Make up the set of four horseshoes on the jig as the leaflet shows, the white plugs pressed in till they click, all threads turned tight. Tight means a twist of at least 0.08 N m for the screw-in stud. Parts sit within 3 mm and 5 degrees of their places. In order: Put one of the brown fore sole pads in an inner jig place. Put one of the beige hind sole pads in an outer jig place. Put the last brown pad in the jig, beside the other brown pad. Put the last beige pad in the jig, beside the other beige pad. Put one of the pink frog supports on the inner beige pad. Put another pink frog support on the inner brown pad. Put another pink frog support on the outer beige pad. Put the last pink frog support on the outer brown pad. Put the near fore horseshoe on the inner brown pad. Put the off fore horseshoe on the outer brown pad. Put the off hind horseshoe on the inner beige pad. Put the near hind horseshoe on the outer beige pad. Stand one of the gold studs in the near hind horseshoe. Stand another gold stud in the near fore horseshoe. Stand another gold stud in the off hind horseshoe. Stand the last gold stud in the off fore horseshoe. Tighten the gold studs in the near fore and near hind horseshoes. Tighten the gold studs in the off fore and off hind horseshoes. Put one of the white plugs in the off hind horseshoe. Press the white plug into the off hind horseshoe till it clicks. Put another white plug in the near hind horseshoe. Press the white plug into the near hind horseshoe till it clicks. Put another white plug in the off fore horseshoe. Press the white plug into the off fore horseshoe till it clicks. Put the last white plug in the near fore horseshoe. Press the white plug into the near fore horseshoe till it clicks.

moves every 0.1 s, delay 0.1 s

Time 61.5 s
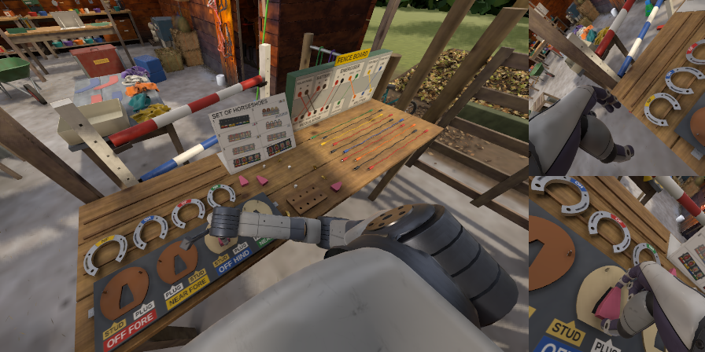C548 R462654316506599490445512583037t515510624i515580625m507545562r490543556l478541551e552629306 L351596275500600500523500403067t515494624i524413626m506412625r490459566l478461560e372558171

R499500500500500500500
hold
hold
R500501501499501500500
R501502501
R501504501498502501500
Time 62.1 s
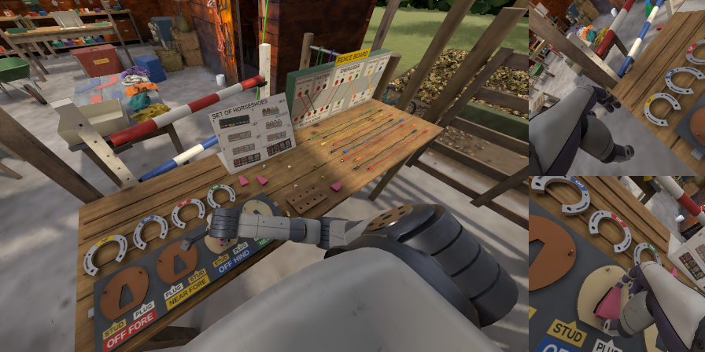C548 R462655316506599490445512583037t515510624i515580625m507545562r490543556l478541551e552629306 L351596275500600500523500403067t515494624i524413626m506412625r490459566l478461560e372558171

R500505500499501501500
R499504501
R498502503
R497501505
R498501503503500501500
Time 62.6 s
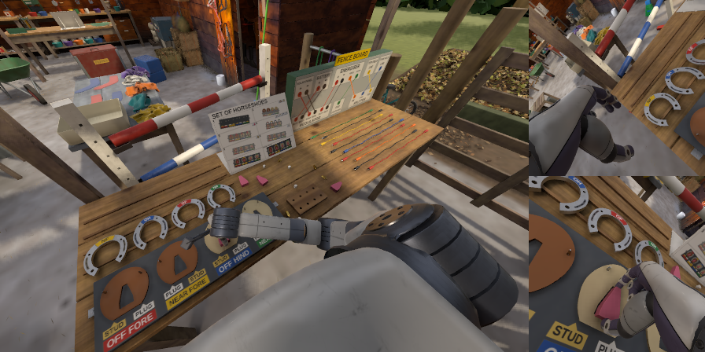C548 R461656317505599488447513584037t515510624i515580625m507545562r490543556l478541551e552629305 L351596275500600500523500403067t515494624i524413626m506412625r490459566l478461560e372558171

R500502500506500503500
R502503498507500505500
R502504498506500505500
R501503498504500503500
Rt502515499i501487499l500501500
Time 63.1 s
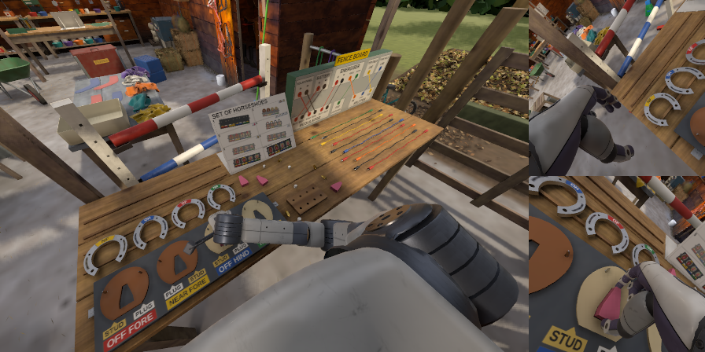C548 R461658317500600497446503584037t515510624i515580625m507545562r490543556l478541551e556629304 L351596275500600500523500403067t515494624i524413626m506412625r490459566l478461560e372558172

hold
hold
Rt501508499i501492499
Rt499500500i500499500l500499500
Rt499498500i500502500
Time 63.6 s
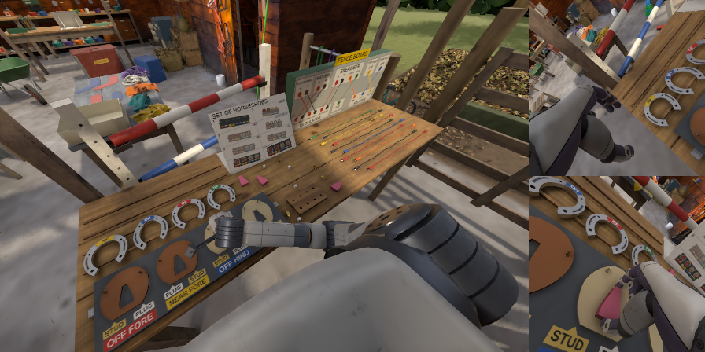C548 R461658317499600498446502584037t515510624i515581625m507545562r490543556l478542551e556629303 L351596275500600500523500403067t515494624i524413626m506412625r490459566l478461560e372558171

Rt500496500i500504500
Rt500495500i500506500m500499502r500499502l501500501
Rm500499507r500497503l501499504
Rt500499500m500499508r500498506l501499503
Rm500499507r500499504l501498505
R500496500m500500505r500500503l500500503
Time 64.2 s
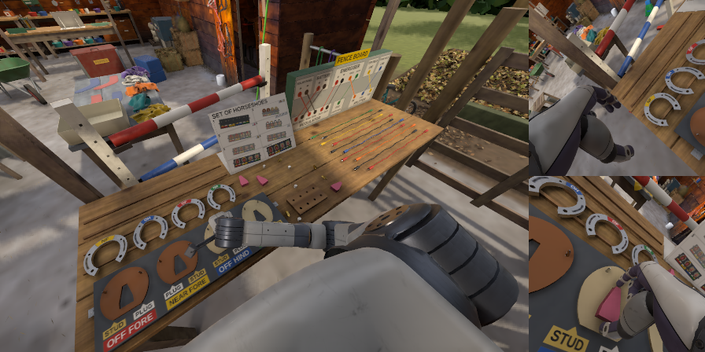C548 R461658317499600498446502584046t515504624i515587625m507544568r490540559l478540554e556629303 L351596275500600500523500403067t515494624i524413626m506412625r490459566l478461560e372558171

R500489500r500500502l500500503
R500483502500497500500t500510500i500495500m500500503r500500504l500500504
R501484506500490500500e506490516
R503488514500482500500t500504500i500495500r500500503e516483525
R506491525501475500500t500502500i500495500e525475532
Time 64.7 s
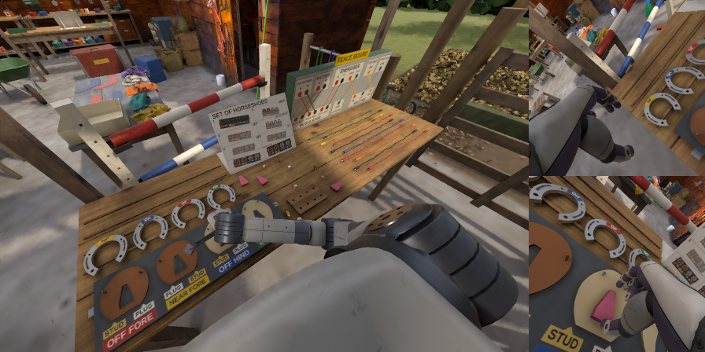C548 R461653318499600498442502581036t515512625i515584625m507543574r490540565l478539559e556628306 L351596275500600500523500403067t515494624i524413626m506412625r490459566l478461560e372558172

R509493536500470500500i500498500
R511495546500468500500t500506500i500494500m500500498r500500498l501500498
R513496554500468500500t501500500i500498500m499500500r500499500l501500500
R514497560500468501500t500505499i500493499m500500499r500500499l500500499
R516499565500468501500t500499500i500501500m500500501r500500501l500500501
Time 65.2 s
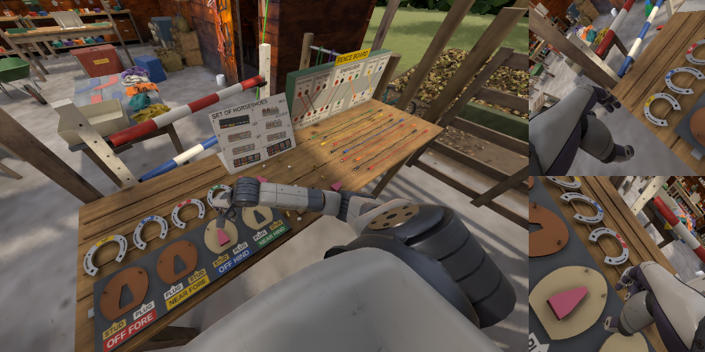C548 R465650335501600499411502546029t515516625i515577625m506543574r490540565l479539559e569613322 L351596275500600500523500403067t515494624i524413626m506412625r490459566l478461560e372558171

R516501567500468501500
R516503566500468501500
R514505563500467501500
R512507555500468501500
R510509546501469501500
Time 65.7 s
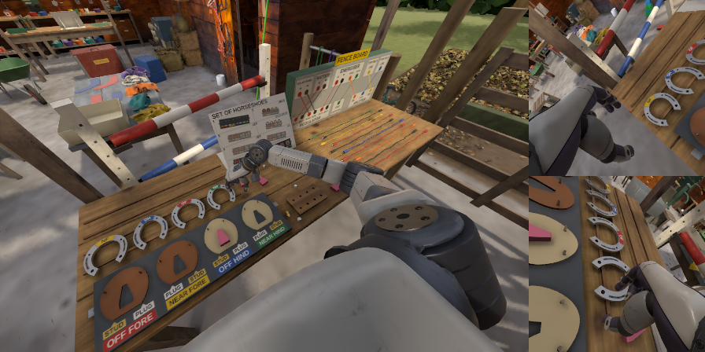C548 R473651366501600499400501494030t515515624i515578625m506543574r490540566l479539560e569599334 L351596275500600500524500403067t515494624i524413626m506412625r490459566l478461560e372558171

R509510535501472501500
R506510524501476501500
R504509515500482500500
R502509508500489500500
R502508504500494500500
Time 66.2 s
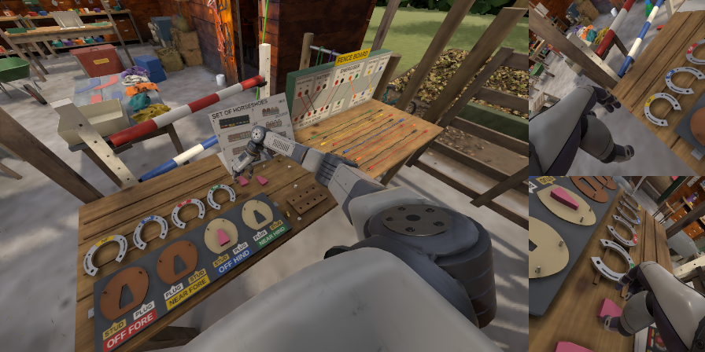C548 R477655382500600500412499453030t515515625i515578625m506543574r490540566l479539560e552596339 L351596275500600500523500403067t515494624i524413626m506412625r490459566l478461560e372558171

R501505502501498500500
hold
hold
hold
R500506500500500499500
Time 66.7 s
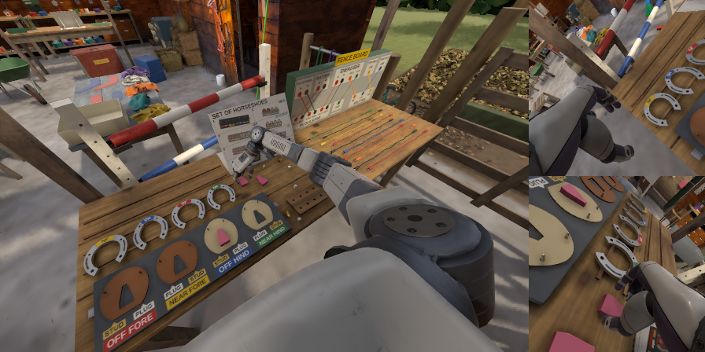C548 R477657384500600500414500448030t515515625i515578625m506543574r490540566l479539560e549596340 L351596275500600500523500403067t515494624i524413626m506412625r490459566l478461560e372558171

R500512500500501499500
R499515499
R500513500t500505500i500495500
R500507500
Rt500505500i500495500
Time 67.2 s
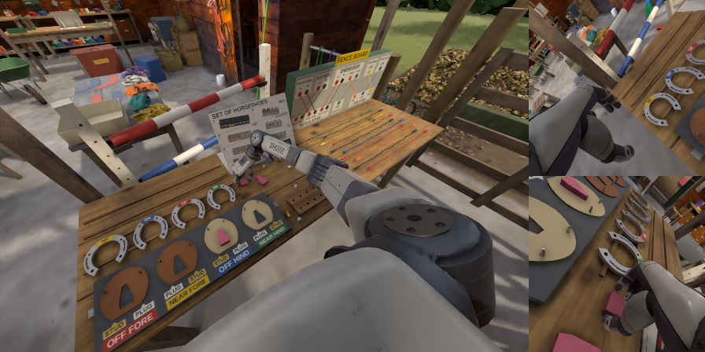C548 R477662383500600500414500449025t515518625i515575625m506543574r490540566l479539560e547598339 L351596275500600500523500403067t515494624i524413626m506412625r490459566l478461560e372558171

R500500500t500505500i500495500
Rt500504500i500495500
Rt500504500i500495500
Rt500501500i500498500
Rt500506499i500494499m500500499r500500499l500500499
Rt501512497i502488497m500500497r500500497l500500497
Rt501515496i502486496
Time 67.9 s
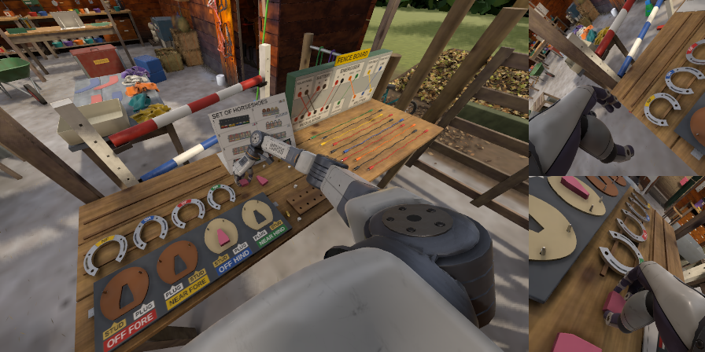C548 R477662384500600500414500449019t515523625i515570626m507543574r490540566l479539559e547598339 L351596275500600500523500403067t515494624i524413626m506412625r490459566l478461560e372558171

R500499500m500500497r500500497l501500497
R500493500t501515496i501485496m500500497r500500497l501501498
R499486499t501515497m500500497l501501498
R496478493m500500497r500500497l500500498
R492474484499499499500
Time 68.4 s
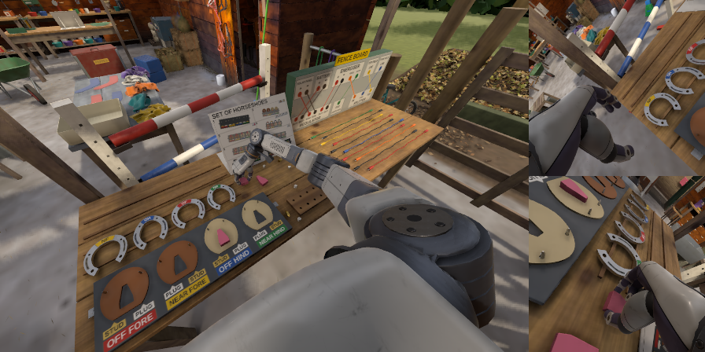C548 R477659383500600500414500449017t515524624i515569625m507543569r490540561l479540555e548597339 L351596275500600500523500403067t515494624i524413626m506412625r490459566l478461560e372558171

R485473468498499499500m500500497r500500497l500500498
R478476454498499499500
R473481444498499499500m500500497r500501498l500501498
R471485439498499499500
R470489437498499499500e499506496
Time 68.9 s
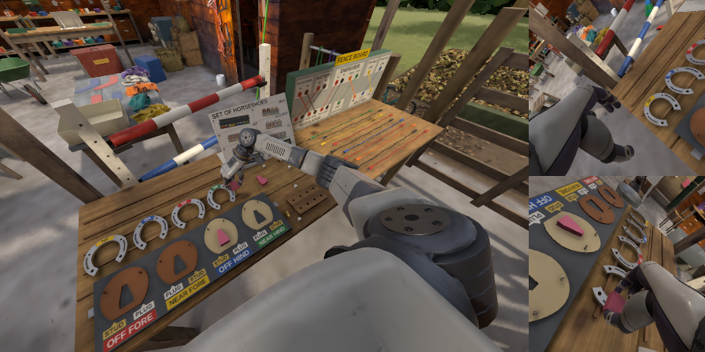C548 R466647361502600498415501448017t515524624i514569625m507544565r491541558l479541552e554599338 L351596275500600500523500403067t515494624i524413626m506412625r490459566l478461560e372558171

R469492436498499499500m500501498r499501499l500501499e494507496
R469495437498499499500e488509496
R469497436
R470499437498499499500r500501499
R469500436
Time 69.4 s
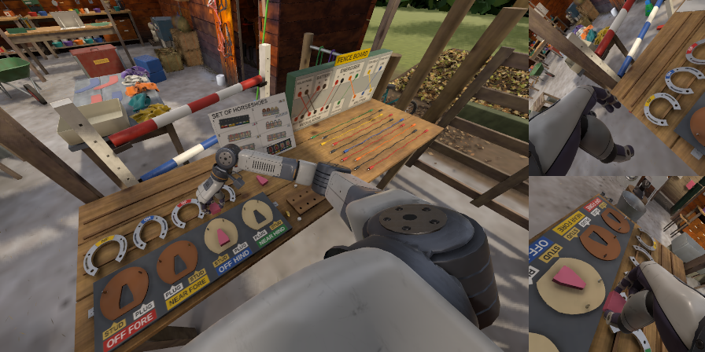C548 R453645333504600496415501447018t515524624i514569625m507544563r490542557l478542551e550602336 L351596275500600500523500403067t515494624i524413626m506412625r490459566l478461560e372558171

R469503437498499500500
R469505437498500500500
R470508438498499499500
R473511442498499499500
R477514451498499499500
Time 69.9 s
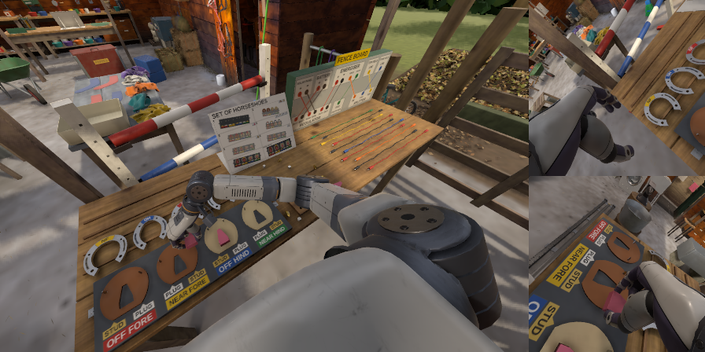C548 R438647303506600493416501445018t515524624i514569625m507544563r490542556l478542551e536609330 L351596275500600500523500403067t515494624i524413626m506412625r490459566l478461560e372558171

R482515463498500499500
R489514477
R494513488
R498509496
Rt500515497m500501500r500501500
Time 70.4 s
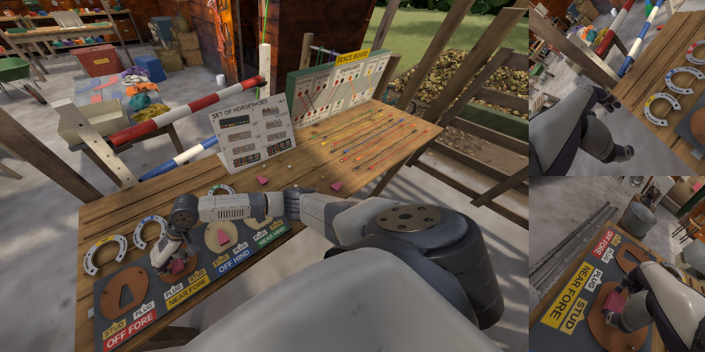C548 R432654289507599491417501445018t515524624i514569625m507544563r490542556l478542551e527614323 L351596275500600500523500403067t515494624i524413626m506412625r490459566l478461560e372558171

R500500500
hold
hold
R500500500499499501500
R501502499498498501500
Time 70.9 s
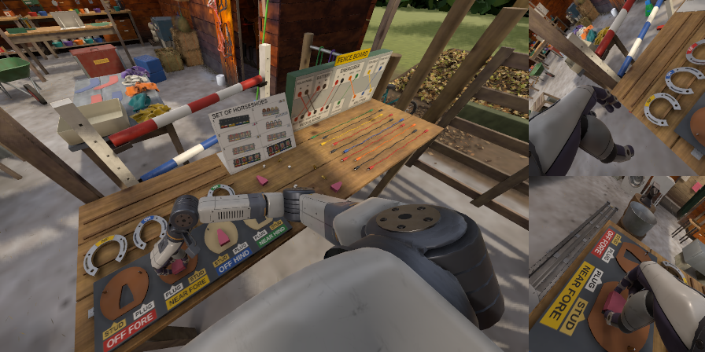C548 R432654289507599491417500445018t514524625i514569625m507545563r490543556l478542551e527614323 L351596275500600500523500403067t515494624i524413626m506412625r490459566l478461560e372558171

R501503499498498501500
R501504499
R500504501
R499503503
R497501505
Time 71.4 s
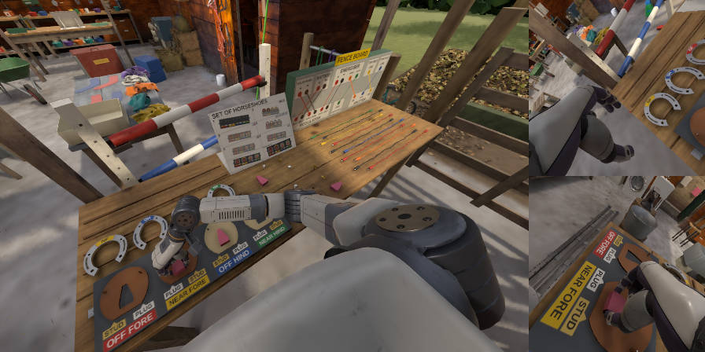C548 R432656289506599489418499443018t514524625i514569625m507545563r490543556l478542551e528615323 L351596275500600500523500403067t515494624i524413626m506412625r490459566l478461560e372558171

R498501503503500502500
R500503500506500504500
R502505497507500505500
R502505498506500504500
R501504499504500503500
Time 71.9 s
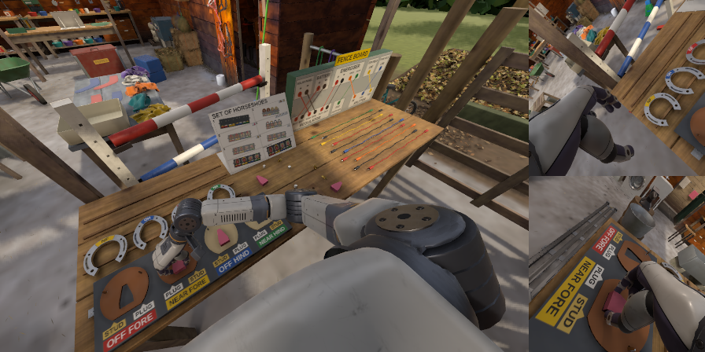C548 R431657289501600496418499443018t514524625i514569625m507545563r490543556l478542551e529615322 L351596275500600500523500403067t515494624i524413626m506412625r490459566l478461560e372558171

hold
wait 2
Rt500509498i501492498
Rt500501500i500499500
Rt500498500i500502500
Rt500496500i500504500
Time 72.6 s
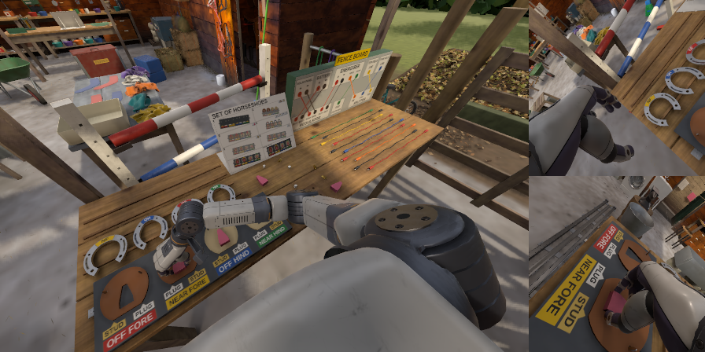C548 R431658289499600498418498443019t514523625i514570625m507545563r490543556l478542551e530616322 L351596275500600500523500403067t515494624i524413626m506412625r490459566l478461560e372558171

Rt500493500i500506500m500499502r500499502l500499501
Rt500495500m500498506
Rt501497500i501503500m500498507r500498506l501498505
Rt501500500m500499507r500499504l500499504
R500496500m500500506l500499503
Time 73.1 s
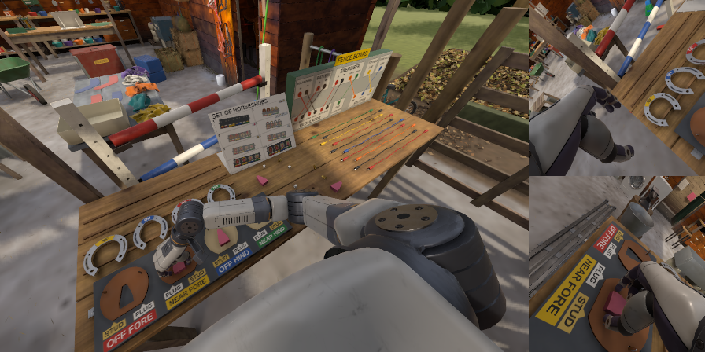C548 R431658289499600498418498443028t514517625i514576625m507543568r490542559l478540553e530616322 L351596275500600500523500403067t515494624i524413626m506412625r490459566l478461560e372558171

R500488500r500500502l500500502
R506481504t500490500i500510500r500500502
R519480511500499500500t500486500i500514500l501500502
R534483520r500500502
R548487528501499499500r500500502l500500502
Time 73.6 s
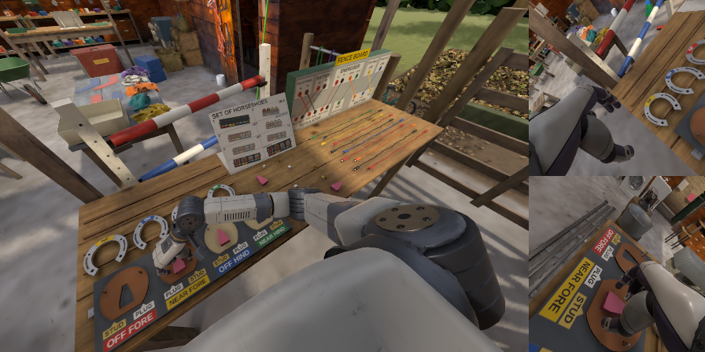C548 R434652291499600498418498443039t515510625i515585625m507543574r490541563l478540557e532614325 L351596275500600500523500403067t515494624i524413626m506412625r490459566l478461560e373558172

R557491533500499499500
R561493535r500499501l500500501
R561495535500499500500r500499501
R560496535
R561497535500499499500
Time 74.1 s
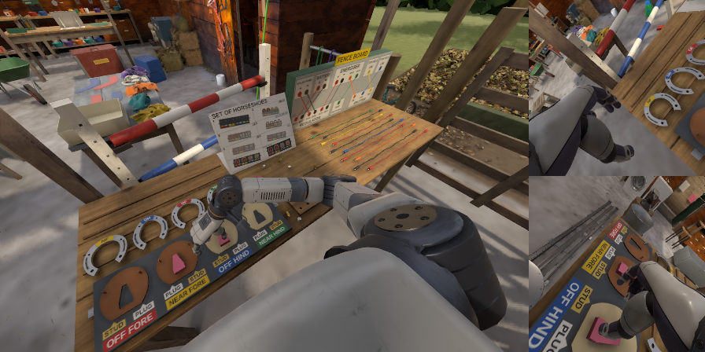C548 R463647308499600499419499441049t515503625i515590625m507543574r490540566l478539559e565605331 L351596275500600500523500403067t515494624i524413626m506412625r490459566l478461560e372558171

R561498535500499499500
R561499535e555464495
R561499536500499499500
R561499536
R560500535500499500500
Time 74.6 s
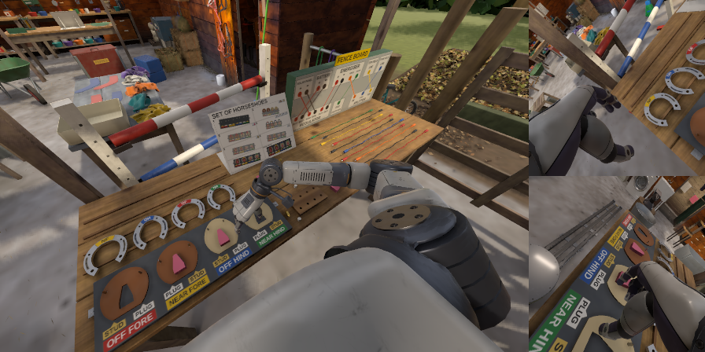C548 R490646323500600499420499440049t515503625i515590625m507543574r490540566l478539559e588591329 L351596275500600500523500403067t515494624i524413626m506412625r490459566l478461560e372558171

R560501535500499500500
R560501535
R561502536500499499500
R561502536
R561503536
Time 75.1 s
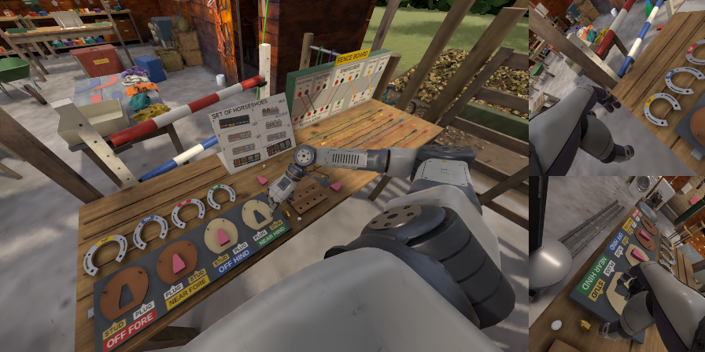C548 R522646342500600499420499439049t515503625i515590625m507543574r490540566l478539559e607571322 L351596275500600500523500403067t515494624i524413626m506412625r490459566l478461560e372558171

R561503535501499500500
R561504535
R561504535
R560505535500499499500
R560506535500498499500
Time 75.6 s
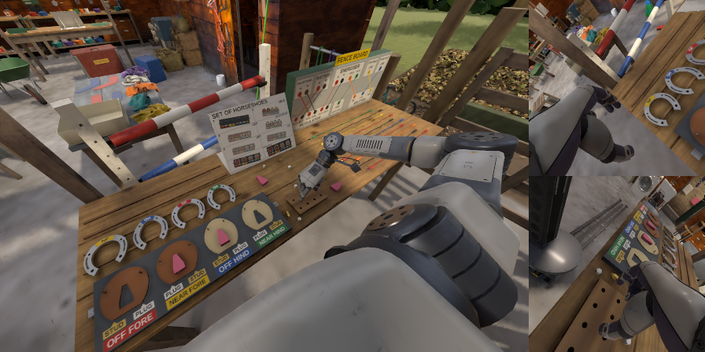C548 R552648359499600500421500439049t515503625i515590625m507543574r490540566l478539559e611564319 L351596275500600500523500403067t515494624i524413626m506412625r490459566l478461560e372558171

R559509535
R558510534
R553512530501499499500e487520510
R544513525
R532514519
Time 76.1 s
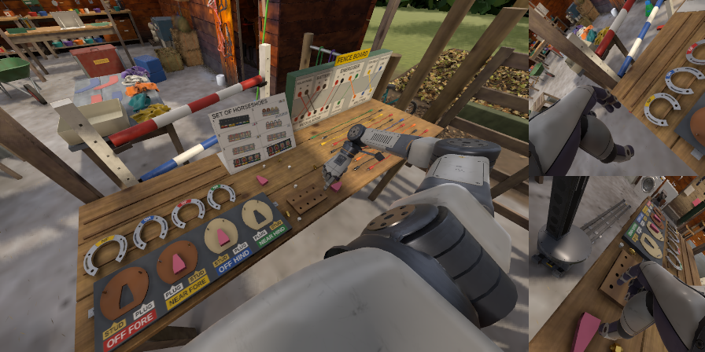C548 R579652375499600500422500437049t515503625i515590625m507543574r490540566l478539559e606572322 L351596275500600500523500403067t515494624i524413626m506412625r490459566l478461560e372558171

R518513511500499499500
R509510506
hold
hold
R499501500
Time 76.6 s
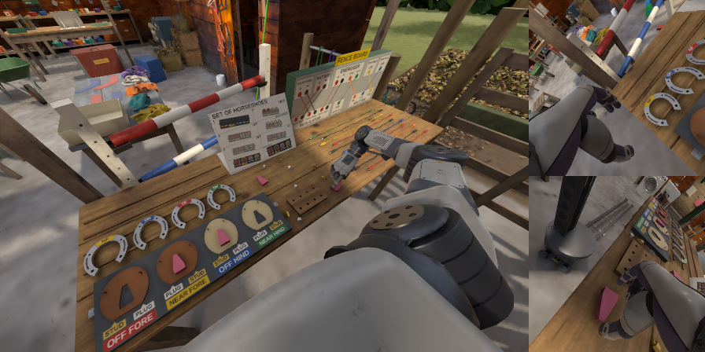C548 R587657379500600500423500437049t515503625i515590625m507543574r490540566l478539559e602578325 L351596275500600500523500403067t515494624i524413626m506412625r490459566l478461560e372558171

hold
hold
R500506500
R500512501
R500516500
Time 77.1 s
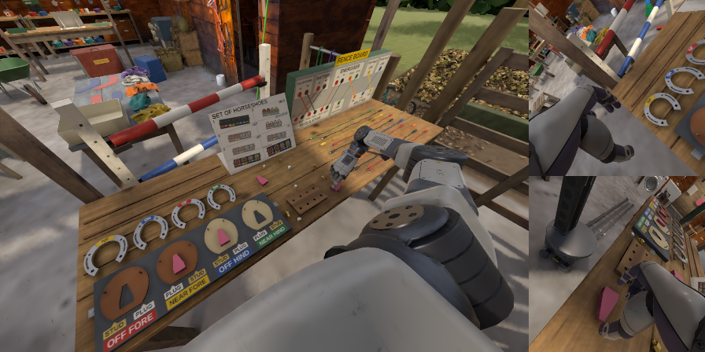C548 R586658379500600501423501437049t515503625i515590625m507543574r490540566l478539559e601578325 L351596275500600500523500403067t515494624i524413626m506412625r490459566l478461560e372558171

R500514500t500504500i500494500
R500508500
Rt500504500i500494500
Rt500504500i500494500
R500500500i500495500
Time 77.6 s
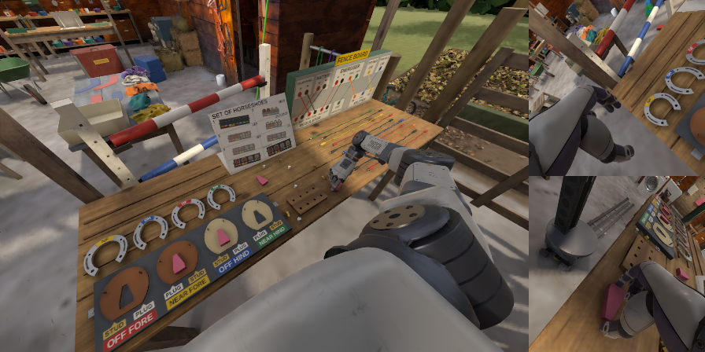C548 R586663379500600501423500436042t515507625i515584625m507543574r490540566l478539559e599582326 L351596275500600500523500403067t515494624i524413626m506412625r490459566l478461560e372558171

Rt500503500i500495500
Rt500499500i500499500
Rt500504500i500495500r500500499
Rt501510499i501490499m500500497r500500497l501500498
Rt501514499i501488499
R500499500i501488499m500500497r500500497l501500497
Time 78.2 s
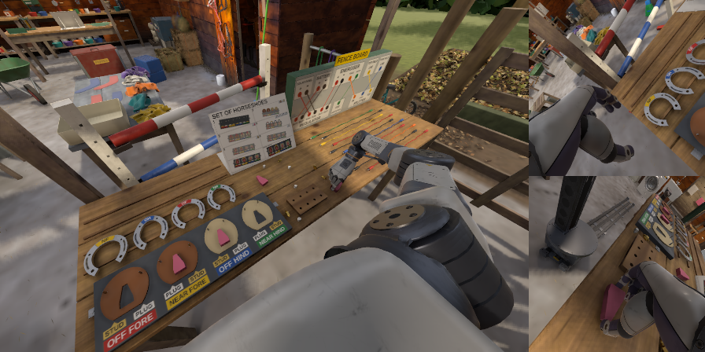C548 R586663380500600501423501436037t515509624i515580625m507543572r490540564l479539558e599582326 L351596275500600500523500403067t515494624i524413626m506412625r490459566l478461560e372558171

R500494500t501514499i501486498m500500497r500500497
R499487500m500500497r500500497l500500498
R496483498499495500500t500514499m500500497r500500497l500500498
R490484495499488501500m500500497r500500497l500500498
R476485489499480501500
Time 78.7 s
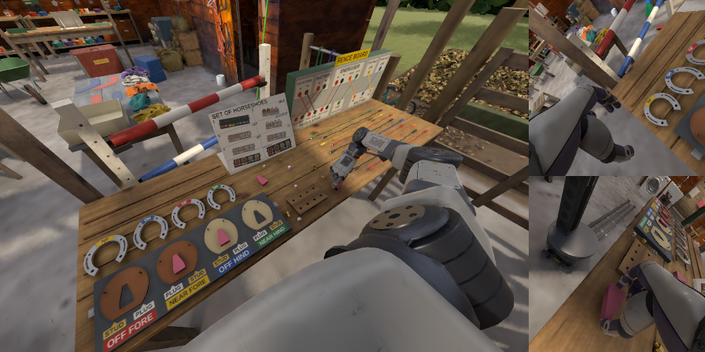C548 R585658379500600500427500431037t515509624i515579625m507544567r490540559l479540554e600579325 L351596275500600500523500403067t515494624i524413626m506412625r490459566l478461560e372558171

R461485483498474501500m500500497r500501498l500501498
R447487477498472501500
R439489473498472501500e495500505
R435492471498474501500t501514499m500501498r499501499l500501498e490504508
R434494470498476501500
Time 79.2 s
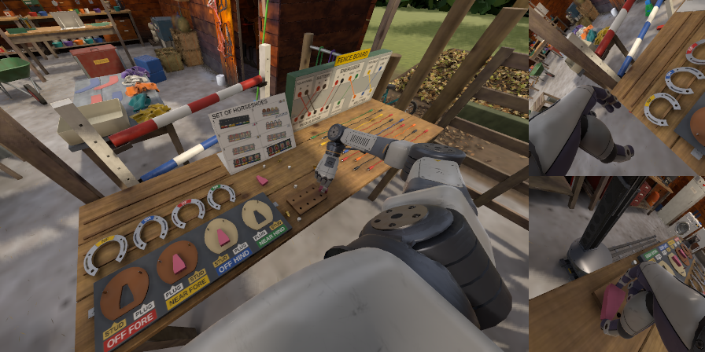C548 R563652369499600498460498408037t515509624i515579625m507544564r491541558l479541553e601577326 L351596275500600500523500403067t515494624i524413626m506412625r490459566l478461560e372558171

R436496471497478501500
R436497471497478501500r500501499
R435499471498478501500
R434500471498478500500
R434501471498478500500e453521517
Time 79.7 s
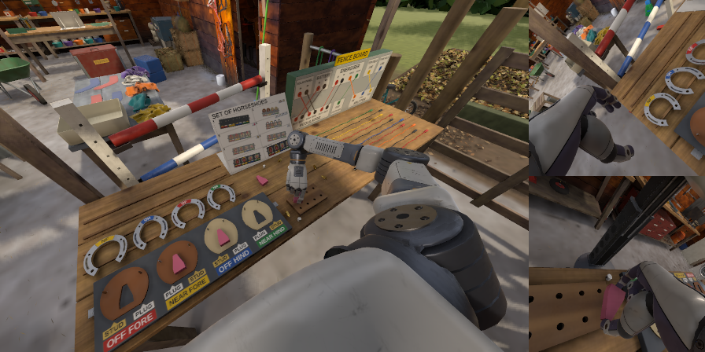C548 R529650353500600494500494400037t515509624i515579625m507545563r490542556l478541551e586587333 L351596275500600500523500403067t515494624i524413626m506412625r490459566l478461560e372558171

R434502471498476500500e447510521
R437504471498474500500e443500523
R441505473498473500500e438495522
R454506479498475499500e444493517
R467506486498478499500e454494511
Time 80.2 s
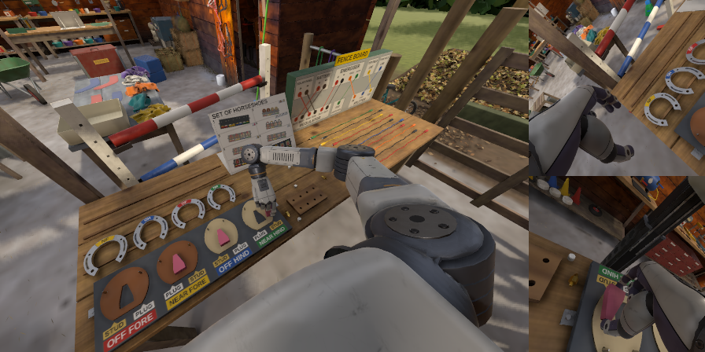C548 R500652340504600491542490410037t515509624i515579625m507545563r490542556l478541551e558589342 L351596275500600500523500403067t515494624i524413626m506412625r490459566l478461560e372558171

R481507492498485500500e470495506
R489507495499491501500e482496504
hold
R499502499
hold
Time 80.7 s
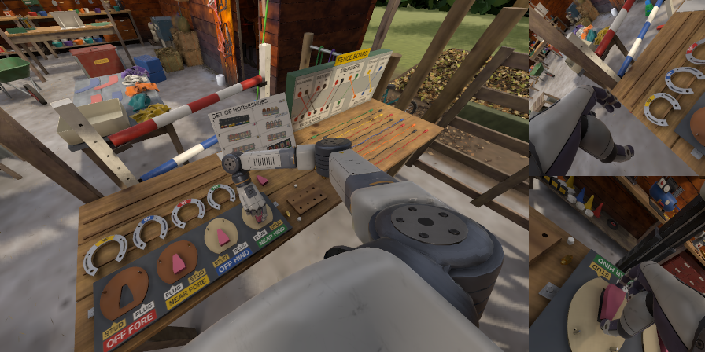C548 R495655338506599491555489417037t515509624i515579625m507545563r490542556l478541551e549587344 L351596275500600500523500403067t515494624i524413626m506412625r490459566l478461560e372558171

hold
R500500499500500498500
R501501498499499496500e492498501
R501502498499498495500
R500503499499499497500e493494502
R500504499e496495502
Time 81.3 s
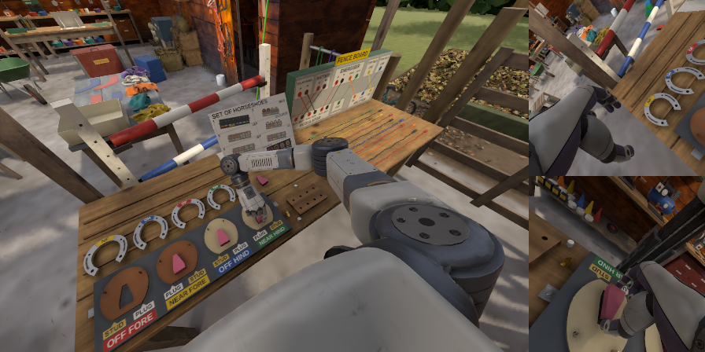C548 R495656337511599490555486418037t515509624i515579625m507545563r490542556l478541551e547586345 L351596275500600500523500403067t515494624i524413626m506412625r490459566l478461560e372558171

R500504500
R500503501
R498502503
R497501504
R498501503503500502500
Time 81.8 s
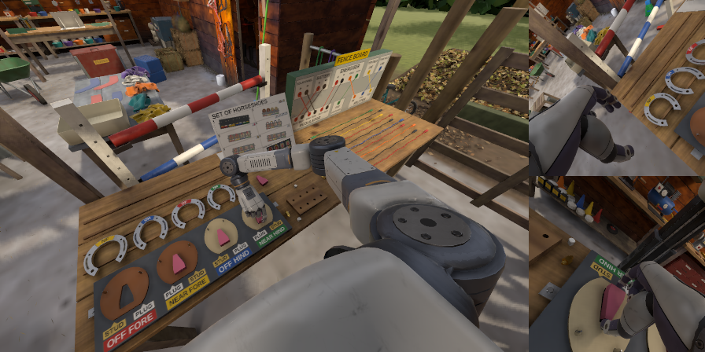C548 R495657338511599490555485418037t515510624i515579625m507545563r490542556l478541551e545586345 L351596275500600500523500403067t515494624i524413626m506412625r490459566l478461560e372558171

R500502501505500503500
R501503499507500504500
R502504498506500504500
R501503498504500504500
R500502499502500502500
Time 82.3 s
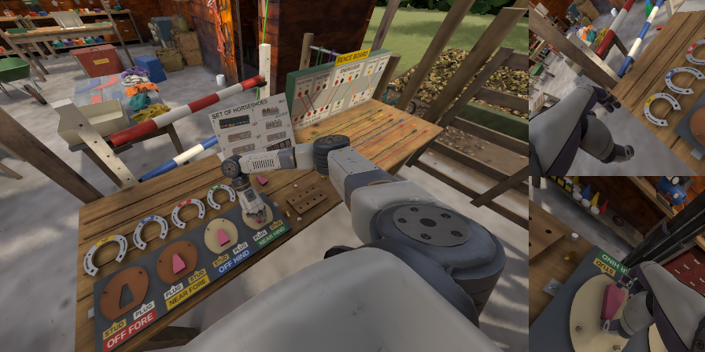C548 R495658338505600498556496417037t515509624i515579625m507545563r490542556l478541551e549585345 L351596275500600500523500403067t515494624i524413626m506412625r490459566l478461560e372558171

hold
hold
R500501500t500508500i500492500r500501500
R501500501t500501500i500499500r500501500
Rt500498500i500502500r500499500
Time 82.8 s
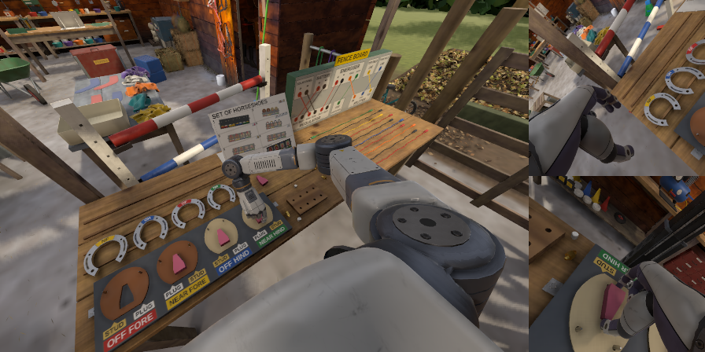C548 R495658338504600500556497417037t515509624i515580625m507545563r490542556l478541551e550585345 L351596275500600500523500403067t515494624i524413626m506412625r490459566l478461560e372558171

Rt500496500i500503500r500499500
Rt500495500i500507500m500500502r500499501l500499501
R500499500t500495500i500507500m500499506r500499504l501498503
R500493500t500496500i500504500l501498505
R499486501500501500500i500504500m500500506r500499506
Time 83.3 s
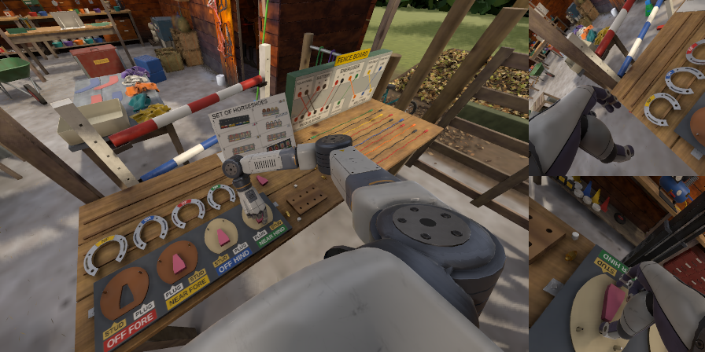C548 R495658338504600499556497417047t515504624i515588625m507544566r490541559l479540553e550585345 L351596275500600500523500403067t515494624i524413626m506412625r490459566l478461560e372558171

R497483504500506500500t500499500m500500506
R493484511500513500500t500501500i500502500r500500504l500500502
R485488524500520501500r500500502
R475491537500525501500r500500502l500500502
R468495547500527501500m500500501r500500502l500500502e474496502
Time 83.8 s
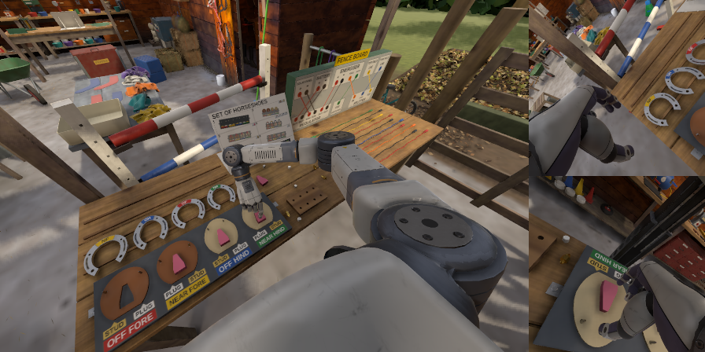C548 R491651345503600499539498408049t515503624i515590625m507543573r490540564l479539557e550583346 L351596275500600500523500403067t515494624i524413626m506412625r490459566l478461560e372558172

R465498551501527501500e466496501
R466500550502527502500l500500502e462498500
R470503544501526502500e462499497
R478506534501523501500e468501496
R485507524502518501500
